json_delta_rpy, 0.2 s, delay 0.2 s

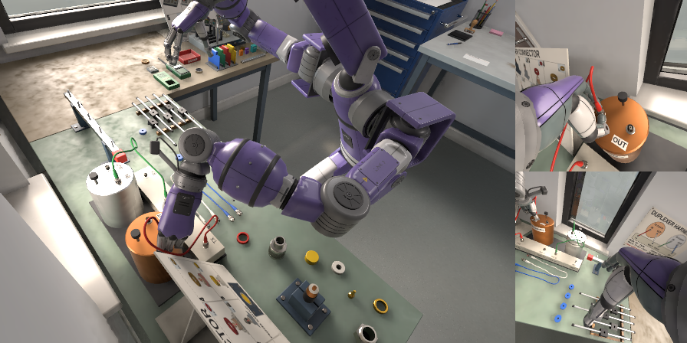R 472 -292 315, -2 14 -99, 99 14 0, 96, tips 15 -12 123, 21 106 124, 4 106 125, -13 107 122. L 696 155 152, 29 -14 -95, -42 -91 0, 4, tips 18 -33 106, 18 -59 108, 7 -43 74, -10 -40 66. Base. Camera 713 503 720, -38 -57 -73, -88 45 11

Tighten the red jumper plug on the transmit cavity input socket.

{"left": {"position": {"x": -0.2, "y": -0.2, "z": -0.3}, "rotation": {"roll": 0.1, "pitch": 0.0, "yaw": -13.8}, "grip": 0.00, "index": {"index_x": -0.9, "index_y": 0.5, "index_z": 0.2}, "middle": {"middle_x": 0.1, "middle_y": -0.1, "middle_z": -2.4}, "ring": {"ring_x": 0.0, "ring_y": -0.1, "ring_z": -2.4}}}
